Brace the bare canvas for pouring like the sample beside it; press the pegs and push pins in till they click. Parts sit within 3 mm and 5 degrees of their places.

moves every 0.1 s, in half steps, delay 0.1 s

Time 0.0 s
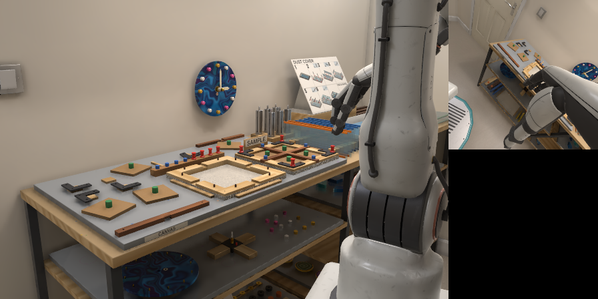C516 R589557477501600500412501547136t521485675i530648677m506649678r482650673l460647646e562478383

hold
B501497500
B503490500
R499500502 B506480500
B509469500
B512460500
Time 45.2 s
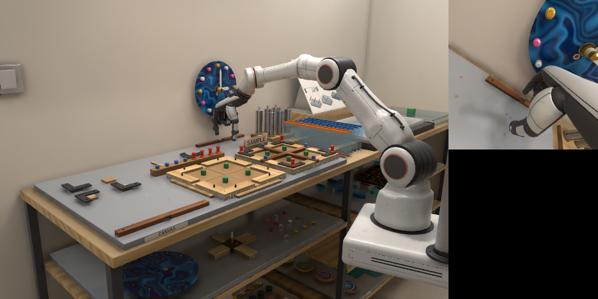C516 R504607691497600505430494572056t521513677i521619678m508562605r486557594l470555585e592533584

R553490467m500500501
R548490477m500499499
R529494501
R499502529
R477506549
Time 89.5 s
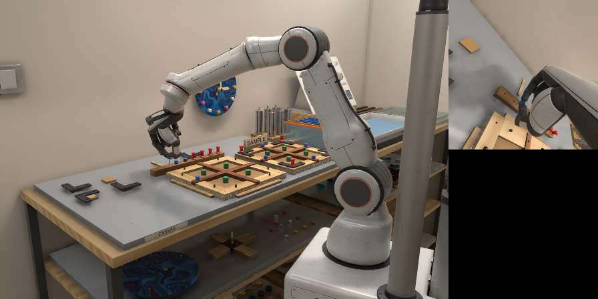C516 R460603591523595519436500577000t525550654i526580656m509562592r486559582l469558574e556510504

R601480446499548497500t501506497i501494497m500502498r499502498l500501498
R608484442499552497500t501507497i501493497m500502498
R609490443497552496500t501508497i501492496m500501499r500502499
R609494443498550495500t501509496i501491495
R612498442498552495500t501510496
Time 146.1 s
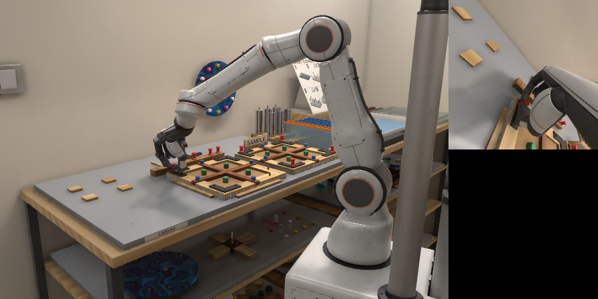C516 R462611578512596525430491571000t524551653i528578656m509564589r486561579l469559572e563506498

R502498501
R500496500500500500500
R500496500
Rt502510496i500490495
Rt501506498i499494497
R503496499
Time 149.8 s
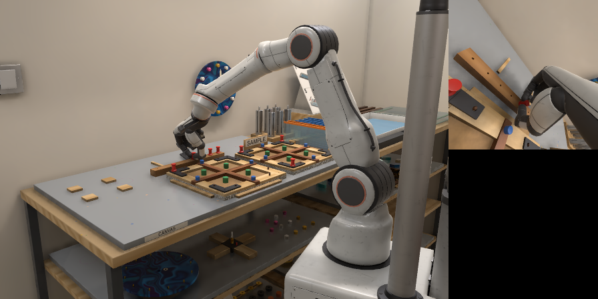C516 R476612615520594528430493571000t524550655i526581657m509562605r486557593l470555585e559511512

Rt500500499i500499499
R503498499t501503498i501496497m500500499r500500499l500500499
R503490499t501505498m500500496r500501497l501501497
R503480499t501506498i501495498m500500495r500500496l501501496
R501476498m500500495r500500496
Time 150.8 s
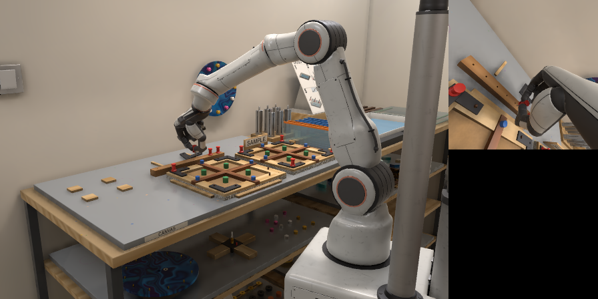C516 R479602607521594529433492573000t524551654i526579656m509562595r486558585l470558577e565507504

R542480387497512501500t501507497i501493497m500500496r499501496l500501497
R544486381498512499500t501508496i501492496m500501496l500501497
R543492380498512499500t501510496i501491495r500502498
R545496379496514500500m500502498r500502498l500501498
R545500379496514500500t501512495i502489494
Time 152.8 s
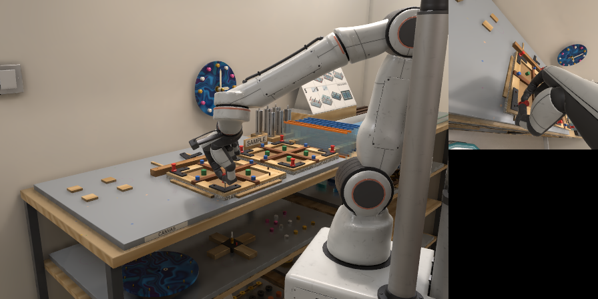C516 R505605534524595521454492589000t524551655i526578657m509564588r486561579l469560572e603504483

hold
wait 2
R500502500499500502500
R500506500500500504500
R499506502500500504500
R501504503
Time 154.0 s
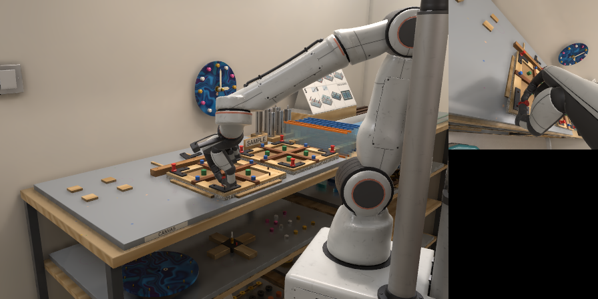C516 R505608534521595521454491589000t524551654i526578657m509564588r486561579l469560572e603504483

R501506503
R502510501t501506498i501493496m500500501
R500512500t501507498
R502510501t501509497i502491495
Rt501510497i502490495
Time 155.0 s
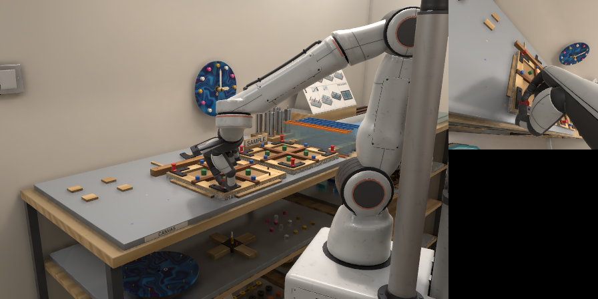C516 R504610534521596521454491588000t524551654i526578657m509564589r486561579l469560572e602503484

R504524502
R506528501
hold
R504520502
R504514502
R502504501
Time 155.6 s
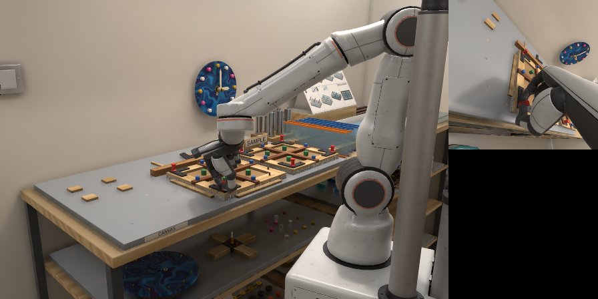C516 R505611534520596521454491588000t523552653i527578656m509564589r486561579l469560572e601503484

R501500503
R501498503
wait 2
Rt501507497i501492496
Rt500499500i500499500
Ri500501500
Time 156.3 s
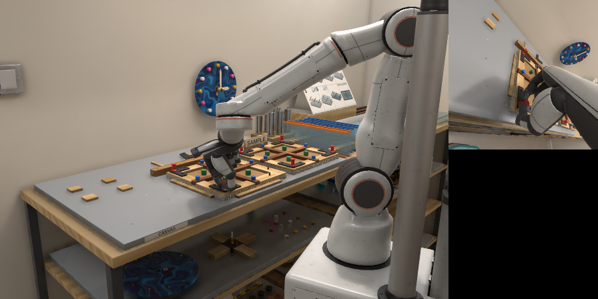C516 R505611534521595521454491589000t524551655i527579657m509564589r486561579l469560572e601503484

R500498500t500498500i500502500
R500492500t500498500i500503500
R500480500t500497500i500503500
R501462503t500491499i498510499m500499506r500498505l501498504
R498444508t500487501i497514498m500499508l500498504
R495422524498500499500t501492500i498510499m500499508r500498510l501497508
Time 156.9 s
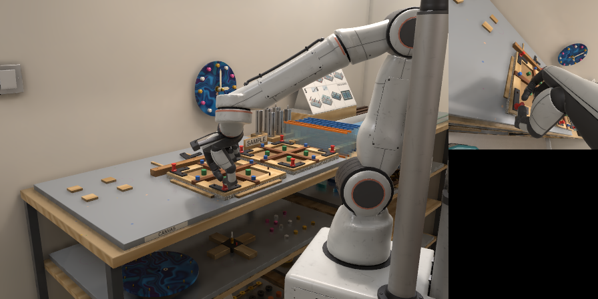C516 R504603534521596521454491589013t524542655i525590656m509563594r486559583l469558575e605504483

R488408546t500498500i499504500m499500508r500498507l500499505
R480416571497500501500t500502499m499499508r500500505l501500505
R473434594496500500500r500500503l501500502
R467456613496500500500t500501500i500499500m500500503r500500503l501500502
R466478622497498501500m500500502l500500502
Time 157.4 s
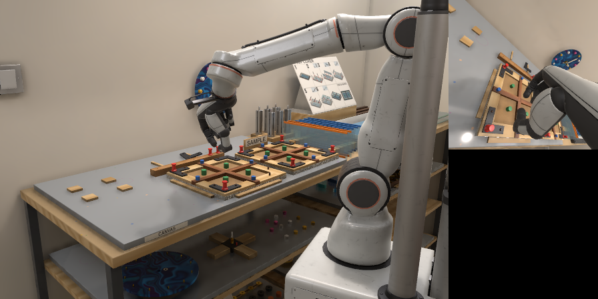C516 R498584555522596516454495589017t524540654i524594656m509562604r486558591l469557582e599503481

R465498623499498502500r500499502l500500502
R465508623501500503500r500499502l500499502
R466518622500500504500l501499501
R466526620498498504500l501499501
R466534617
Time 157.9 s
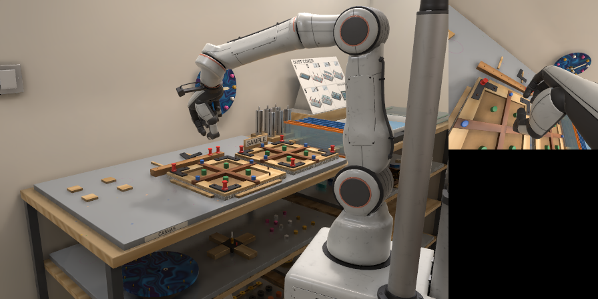C516 R489586588521597512453499588016t524540655i524593656m509561605r486557594l470556584e577503493

R466538617501500503500
R467544613500500504500
R467550613498498504500
R466556611
R468558607501500503500
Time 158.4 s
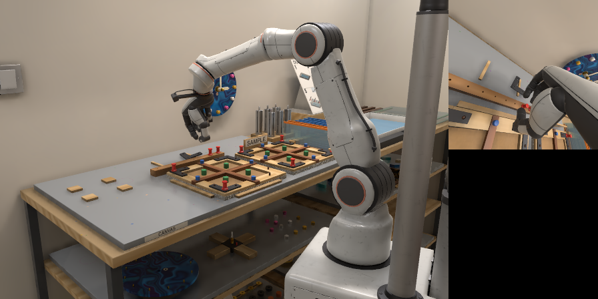C516 R480598619521597508453503588016t524540655i524593656m509561605r486557594l470555585e557513515

R474560592500500504500
R477558576
R485550548
R491536522
R496518504
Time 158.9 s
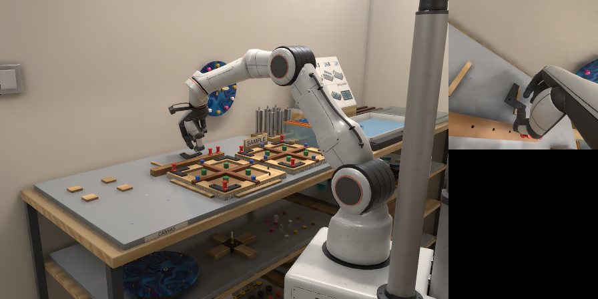C516 R475612637519598507453503588016t524540655i524593656m509561605r486557594l470555585e548524529

R498506499502500501500
hold
hold
hold
hold
R502498496
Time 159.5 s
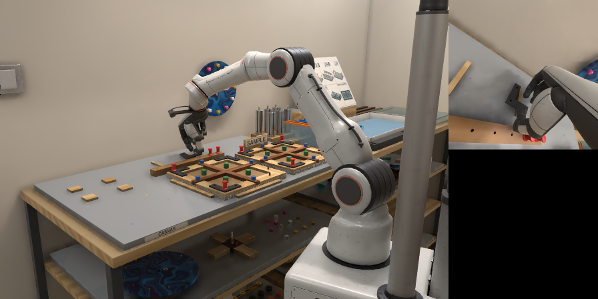C516 R475613637519598508453502588016t524540655i524593656m509561605r486557594l470555585e548524529

R500498496
hold
R501498498
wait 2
R504504497t500504500i500495500
R504512497502498501500
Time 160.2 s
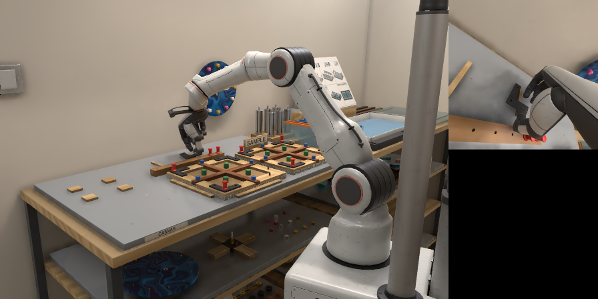C516 R474613637519598508453502588015t524541655i524593656m509561605r486557594l470555585e548524529

R502514496t500504500
R501510498t500503500i500495500
R501504498i500495500
Rt501502500i501495500
Rt501503500i501494500
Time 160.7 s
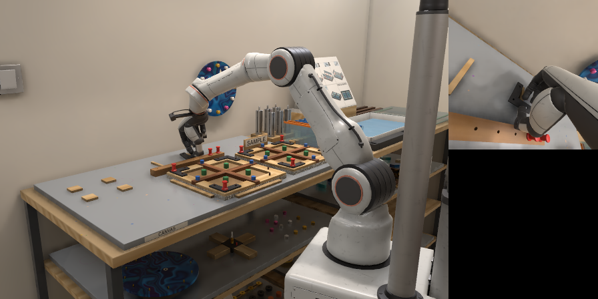C516 R475616636519598508452502588007t524545655i525586657m509561605r486557594l470555585e548524529

Rt501504500i501494500
Ri500494500
Rt500501498i500498498
R503492499t501506497i501494496m500500497r500501497l500500498
R504480497502500501500t501510495i502490494m500499495r500500496l501500496
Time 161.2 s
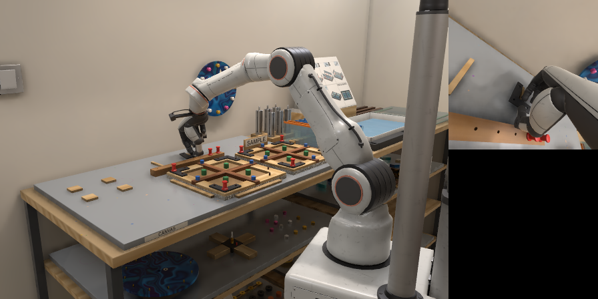C516 R475615636519598508452502588005t524546655i526583657m509561605r486557594l470555584e548524529

R511460492501494503500t502512495i502489494r500500496l501501496
R519446485499486502500t502513495i502488494m500500495r500500496l501501496
R527450478499480502500m500500495r500500496l501501496
R535460471498476504500r500501496
R544472466496470504500t501513494m500500496r500501496l500501497
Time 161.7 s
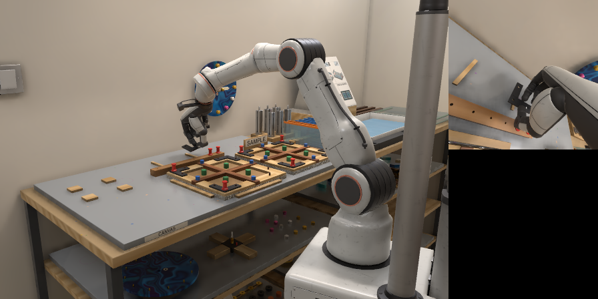C516 R480605632516598511440501580005t524546655i525583657m509561597r486557587l470557578e556517523

R548476462496464504500m500500496r500501496l500501497
R555482458494460504500
R558484455494460504500m500501496r500501496l500501497
R558488456494458504500
R557490455492458503500
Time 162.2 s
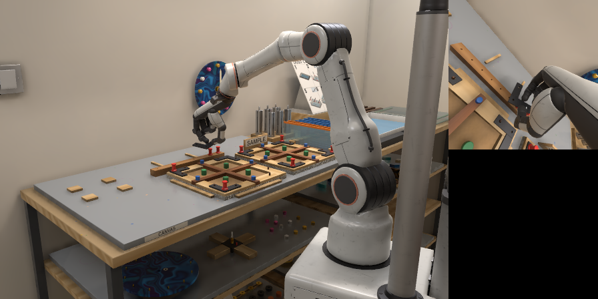C516 R494600621509599513415501553005t524546655i525583657m509562591r486558581l469558573e570509514

R560494452491456500500m500502498r499502498l500501499
R563498451491452500500
R570500446490446502500
R578502439488442501500
R582504436488440501500
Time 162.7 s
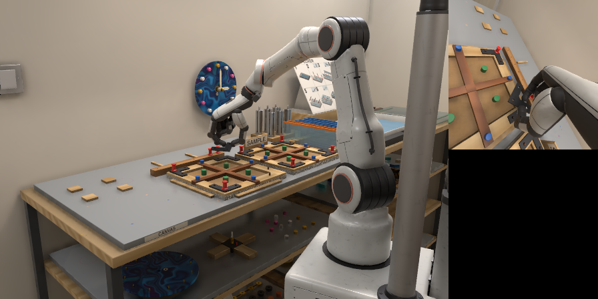C516 R511600606503599510400502508006t524546655i525583657m509564589r486560580l469559572e578506510

R585508433487436498500
R586514431487434495500
R584518431488434494500
R581522433488436492500
R573524440488442492500
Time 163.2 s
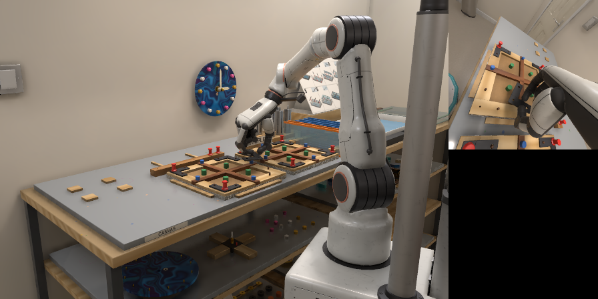C516 R533604588501600505413503450006t524546655i525583657m509564589r486560580l469559572e581506511

R557526453488456492500
R538526470490472493500
R521520486494484495500
R508510493
hold
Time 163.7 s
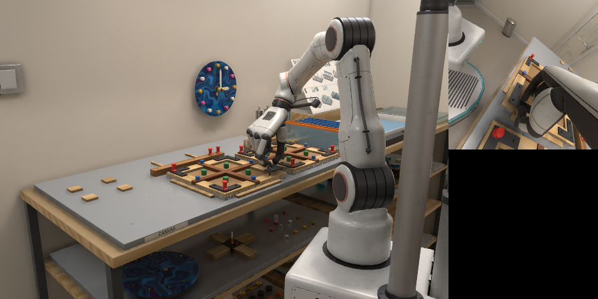C516 R542610580503600501428503430006t524546655i525583657m509564589r486560580l469559572e581507513

hold
R500500500499500497500
R500500500498500495500
R500502500496502494500
R500504500
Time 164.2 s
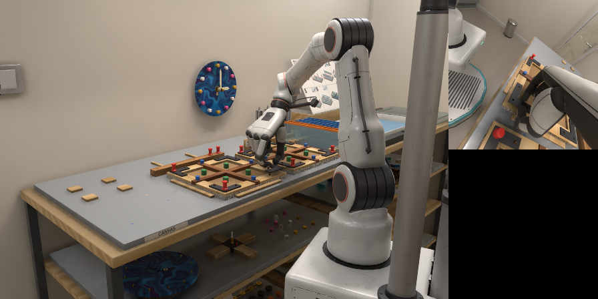C516 R542610580507600499428504431006t524546655i525583657m509564589r486560580l469559572e580507514

hold
R501506498
R501510498
R501512498
R501508498
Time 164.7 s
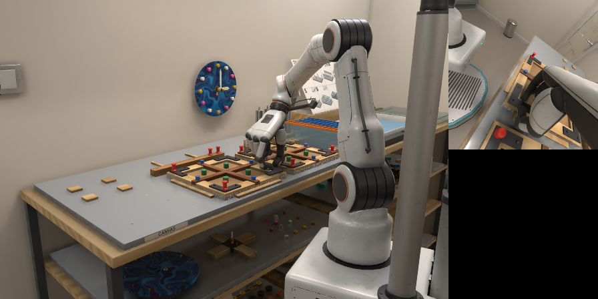C516 R543612580507600499428504431006t524546655i525583657m509564589r486560580l469559572e580508515

hold
R500500500
hold
hold
Rt500510496i502491496r500501500
R501498498t500503499i501497499
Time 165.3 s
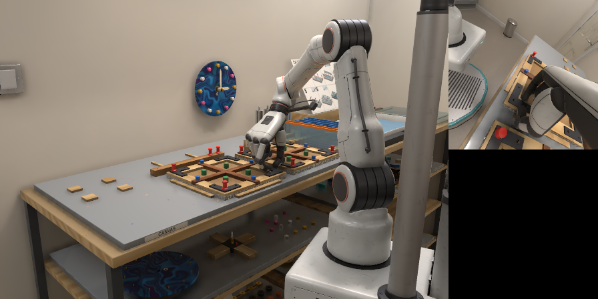C516 R542613580507600499428504431006t524546655i525583657m509564589r486560580l469559572e580508516

Rt500499500i500501500r500499500
R501496498t500498500i499502500r500499500
R500488500t500497500i499503500
R497480501t500495500i499507500m500499504r500499503l500499502
R488472510503508504500t500498499m500498509r500496504l500499504
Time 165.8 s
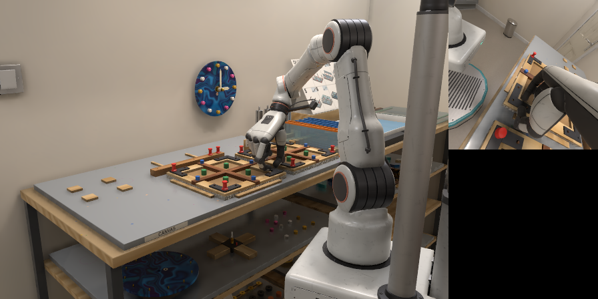C516 R542611580507600499428504431009t524544655i525585657m509564589r486559580l469559572e580508515

R476466521504518504500t500500499m500497511r500498508l500498506
R457460541507532508500t500502500m500499510l502496506
R435458557510546512500i500500499m500500507r500500505l502497505
R426462568513554513500m500500503r500500503l501499505
R419466571518556513500m500501503r500500503l500501504
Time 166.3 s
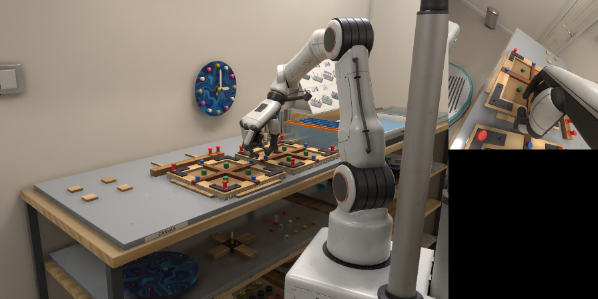C516 R531602591501600503411503454011t524543655i525590657m509561603r486556589l470555581e580507513

R417472572521558513500r500500503l500500503
R415478571521560511500r500500503
R415486571524558510500i500499500r500501502
R416494569525556508500
R423504564524554505500
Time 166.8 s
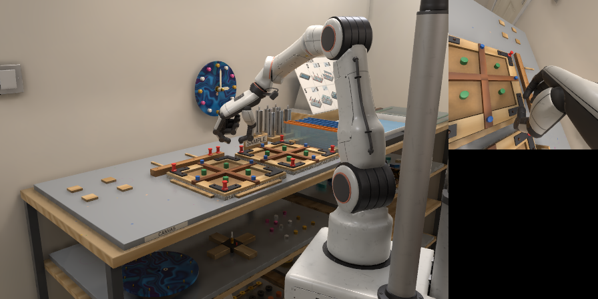C516 R508597612501598519400499506011t524543655i525590656m509562605r486557593l470555584e577506510

R431514557521548502500
R441524546520538501500
R452530536517530502500
R465534525514520503500
R474538516511514501500
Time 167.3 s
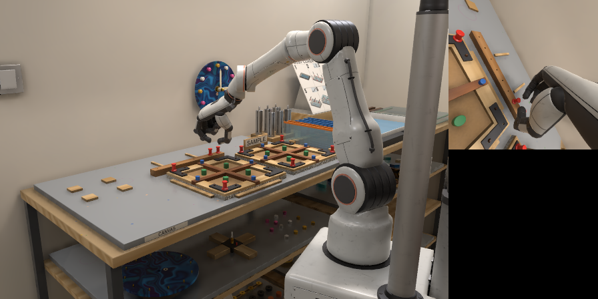C516 R493602627510595530410496543011t524543655i525590656m509562605r486557593l470555584e569509514

R487538507507508499500
R495536502504504500500
R500522500
hold
R501500498
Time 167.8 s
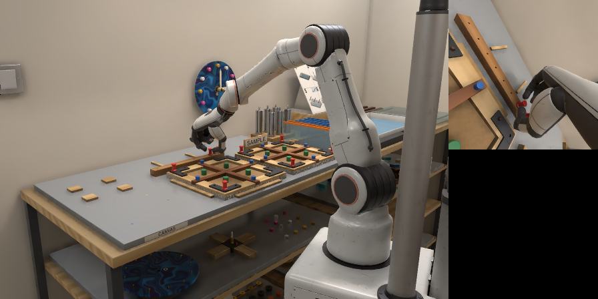C516 R490611629511594533412494548011t524543655i525590656m509562605r486557593l470555584e566511517

hold
Rt500502500i500498500
R501504498t500505500i500495500
R501508498
Ri501495500
Rt500503500i501495500
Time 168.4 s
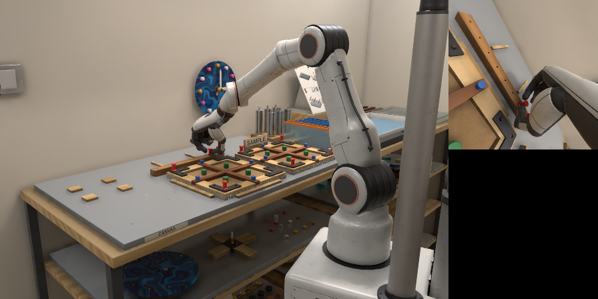C516 R490612629511594533412494548005t524548655i525586657m509562605r486557593l470555584e566511517

Ri501495500
Rt500503500i500495500
Rt500499500i500495500
Ri500498500
Rt501504498i501497498m500500499r500500499
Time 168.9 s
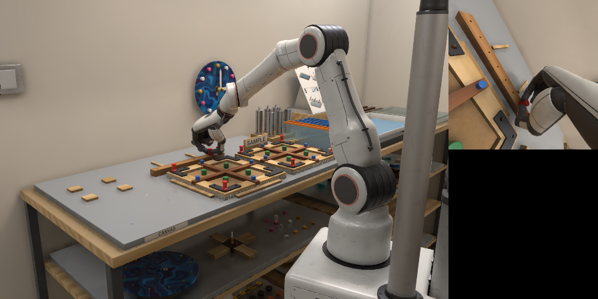C516 R490612629511594533412494548000t524549655i526580657m509562605r486557593l470555584e566511517

Rt501509496i501494496m500500496r500500496l501501497
R501490498t501511495i501492495m500499495l501501496
R501482498t501507497i501494497m500500495r500500496
R503476499t501504498i501496498m500500495r500500496l501501496
R503476499m500500496r500500496
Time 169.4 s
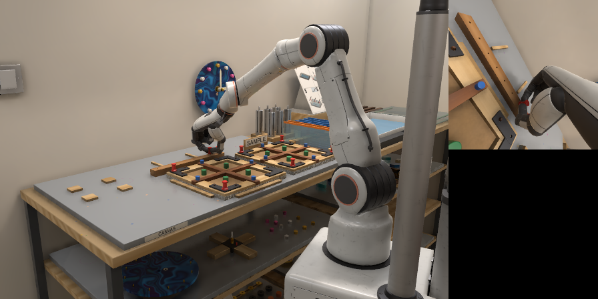C516 R490610629511594533412494547000t524552654i526579656m509562600r486557589l470556581e566510516

R507474495500504500500t500504499m500500496r500501496l500501497
R513474488500508500500m500500496r499501496l500501497
R522476480502512501500i500495498m500500496r499501496l500501497
R531480471500518500500t501506497i501494497m500500496r499501496l500501497
R541480463500524500500t501505498i501495498m500501496r500501497l500501497
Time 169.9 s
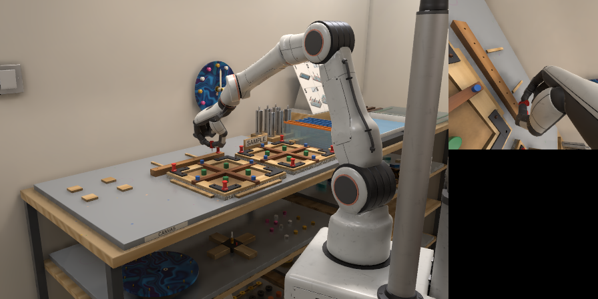C516 R493604626513593533416493554000t524551654i526579656m509562593r486558583l470558575e570507510

R549484455500528500500t501506498i501494497r500502498
R557486450500532500500t501508497i501492496m500502498r500502498l500501498
R558488447498536499500t501509496i501491495
R566490439498540499500t502510496i502490495r499502499
R577492431498546499500
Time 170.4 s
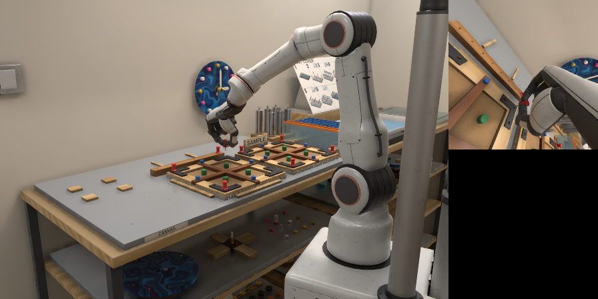C516 R508600613520594527435492576000t524552654i526579656m509564589r486560579l469560572e580503495

R586494423498550499500t501511496i502489495
R595498418498556499500
R598502417498558499500i502489494
R599506415496558498500
R591512423496552498500
